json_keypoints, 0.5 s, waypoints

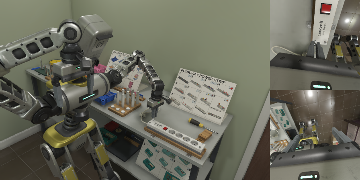R 282 -192 471, 0 0 -100, 0 -100 0, 110. L 258 388 93, 0 0 -100, -14 -99 0, 8. Base. Camera 774 -537 793, -53 72 -45, 79 61 5
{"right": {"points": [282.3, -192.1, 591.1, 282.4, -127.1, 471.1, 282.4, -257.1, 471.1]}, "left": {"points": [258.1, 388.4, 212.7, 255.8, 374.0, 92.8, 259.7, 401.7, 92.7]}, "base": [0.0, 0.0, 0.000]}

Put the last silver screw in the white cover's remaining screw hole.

{"right": {"points": [282.2, -192.1, 591.1, 282.3, -127.2, 471.1, 282.4, -257.2, 471.1]}, "left": {"points": [257.7, 388.5, 207.6, 256.2, 378.0, 87.7, 258.9, 397.8, 87.6]}, "base": [0.1, 0.0, 0.000]}
